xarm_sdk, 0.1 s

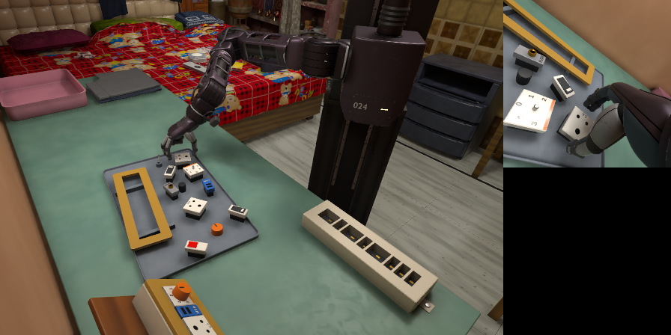R 272 -504 47, 1 0 -100, 53 -85 0, 58, tips 13 4 105, 20 74 105, 5 75 105, -8 34 55, -18 33 50. Base. Camera 976 -115 568, -79 -20 -58, -27 96 4
arm.set_servo_cartesian([272.1, -503.8, 46.9, 179.8, -0.3, 32.2])
arm.set_gripper_position(613)
arm.move_thumb(13.0, 3.9, 104.6)
arm.move_index(19.6, 74.4, 105.4)
arm.move_middle(5.1, 74.8, 105.3)
arm.move_ring(-8.4, 33.7, 55.2)
arm.move_little(-17.6, 32.9, 50.1)
base.move(0.0, 0.0, 0.0)

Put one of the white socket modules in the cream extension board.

arm.set_servo_cartesian([271.2, -503.9, 38.5, 179.8, -0.4, 32.2])
arm.set_gripper_position(524)
arm.move_thumb(13.0, 7.9, 104.6)
arm.move_index(19.6, 69.4, 105.4)
arm.move_middle(5.1, 69.8, 105.3)
arm.move_ring(-8.5, 33.8, 55.0)
arm.move_little(-17.4, 32.8, 50.0)
base.move(-0.2, -0.1, 0.0)
